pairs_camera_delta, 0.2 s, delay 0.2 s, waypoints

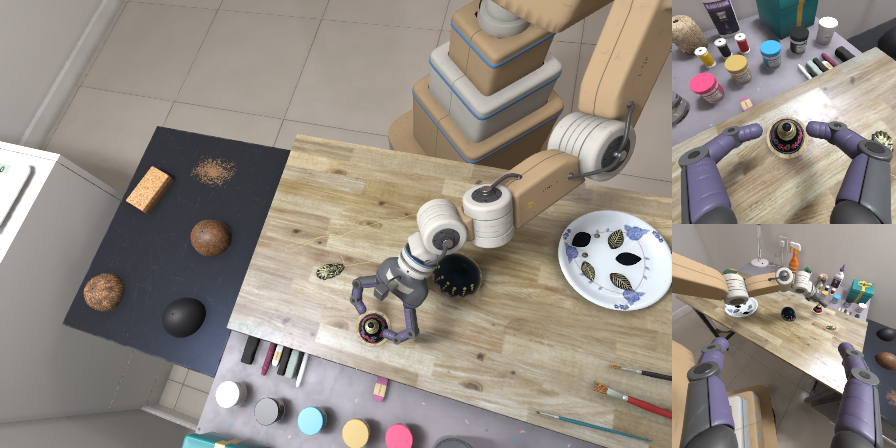R 119 -410 650, 26 95 16, -96 26 6, 126, tips 0 -74 146, 0 74 147. L 66 182 757, -40 76 51, -70 -61 36, 45, tips 0 32 130, 0 -31 131. Camera 839, -17 -35 -92

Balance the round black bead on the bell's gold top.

R: position x=+0 y=+0 z=+0 | L: position x=+36 y=-25 z=-40 grip=+1 index index_x=+0 index_y=-1 index_z=+0
